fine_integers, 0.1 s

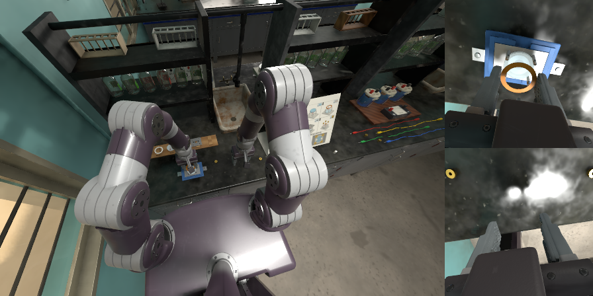R 324 -190 112, 1 0 -100, 0 -100 0, 58. L 379 64 63, -1 1 -100, -1 -100 -1, 49. Base. Camera 10 -18 778, 52 -13 -84, -24 -97 0
32365,-18994,11237,-31386,-12,-105,5766,37888,6428,6279,-31340,89,144,4908,0,0,0

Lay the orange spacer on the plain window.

32355,-19000,11245,-31392,-10,-110,5766,37883,6414,6005,-31337,91,143,4471,14,2,0
